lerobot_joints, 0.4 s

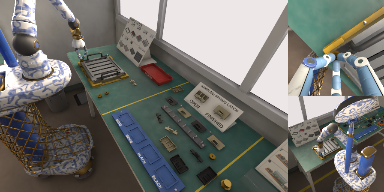R joints -60 30 -24 125 26 29 80, 348 232 62, 1 1 -100, 43 -90 0, 6, tips 0 -11 147, 10 5 147, -9 6 146. Torso joints 592. Base. Camera 148 -963 677, 42 63 -66, 85 -52 6
{"j1.pos": -60.0, "j2.pos": 30.3, "j3.pos": -24.4, "j4.pos": 125.3, "j5.pos": 25.9, "j6.pos": 28.6, "j7.pos": 80.0, "grip.pos": 4, "thumb_x.pos": 0.0, "thumb_y.pos": -10.8, "thumb_z.pos": 146.5, "index_x.pos": 10.2, "index_y.pos": 5.2, "index_z.pos": 146.6, "middle_x.pos": -9.0, "middle_y.pos": 6.3, "middle_z.pos": 146.5, "t1.pos": 591.7, "forward.pos": 0.0, "left.pos": 0.0, "turn_left.pos": 0.0}

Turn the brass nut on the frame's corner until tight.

{"j1.pos": -69.5, "j2.pos": 34.4, "j3.pos": -35.5, "j4.pos": 125.4, "j5.pos": 39.1, "j6.pos": 31.0, "j7.pos": 112.8, "grip.pos": 7, "thumb_x.pos": 0.0, "thumb_y.pos": -14.3, "thumb_z.pos": 147.6, "index_x.pos": 10.0, "index_y.pos": 6.4, "index_z.pos": 147.2, "middle_x.pos": -13.1, "middle_y.pos": 2.7, "middle_z.pos": 147.3, "t1.pos": 591.5, "forward.pos": -0.1, "left.pos": -0.1, "turn_left.pos": 0.0}
